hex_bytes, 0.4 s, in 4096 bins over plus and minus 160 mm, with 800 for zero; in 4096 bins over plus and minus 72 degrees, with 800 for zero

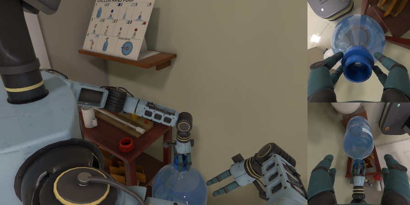R 247 559 483, -31 84 45, -83 0 -56, 112, tips 19 -66 131, 19 66 131, -19 66 131, -19 -66 131. L 121 667 678, -1 100 0, -14 0 99, 69, tips 18 42 131, 19 -42 131, -19 -42 131, -19 42 131. Base. Camera 1453, -1 46 89, 100 1 0

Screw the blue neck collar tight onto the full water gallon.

8008008008008008000008008008008008008008008008008008008008038017F58028037C17248017B580D8008338008008368008007C1800800800800
